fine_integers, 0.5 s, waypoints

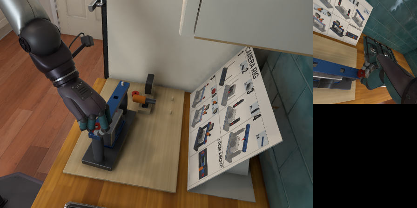R 518 91 167, 0 0 -100, 97 -22 0, 17, tips 13 30 124, 23 65 125, 6 60 124, -10 43 56, -22 42 51. Camera 753 -267 643, -18 72 -68, 94 33 10
51781,9140,16731,24548,19566,31,1738,1325,3027,12364,2254,6530,12514,636,5999,12392,-977,4281,5618,-2164,4155,5099

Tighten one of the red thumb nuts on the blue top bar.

51856,9420,16782,24592,19531,13,3263,1169,2035,12401,2372,7384,12554,620,7174,12492,-982,4243,5714,-2146,4154,5245
